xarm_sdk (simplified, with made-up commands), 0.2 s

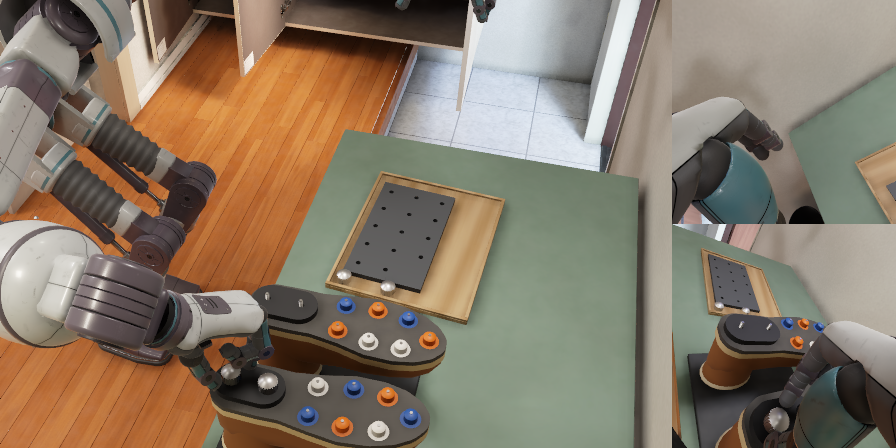R 627 -758 201, 2 1 -100, 67 74 2, 17, tips 22 32 153, 23 84 155, 9 55 93. L 761 -25 346, 0 0 -100, -100 0 0, 119, tips 22 14 152, 30 -130 154, 6 -130 154. Base. Camera 922 -1331 1052, -19 70 -69, 97 26 0
right.set_servo_cartesian([626.8, -758.0, 200.7, 178.8, 0.8, 137.5])
right.set_gripper_position(118)
right.move_thumb(21.5, 32.2, 153.3)
right.move_index(22.9, 83.8, 154.7)
right.move_middle(9.0, 54.5, 92.8)
left.set_servo_cartesian([760.8, -25.3, 345.7, 180.0, 0.1, -90.0])
left.set_gripper_position(850)
left.move_thumb(21.5, 13.6, 151.9)
left.move_index(29.9, -129.7, 153.6)
left.move_middle(5.8, -130.2, 154.5)
base.move(0.0, 0.0, 0.0)

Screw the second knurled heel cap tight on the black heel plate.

right.set_servo_cartesian([625.8, -755.8, 200.5, 179.6, 0.1, 147.8])
right.set_gripper_position(117)
right.move_thumb(21.6, 32.3, 153.3)
right.move_index(22.5, 83.0, 154.7)
right.move_middle(8.9, 54.0, 92.4)
left.set_servo_cartesian([760.1, -24.2, 346.0, 179.9, 0.0, -90.0])
base.move(0.2, -0.1, 0.0)
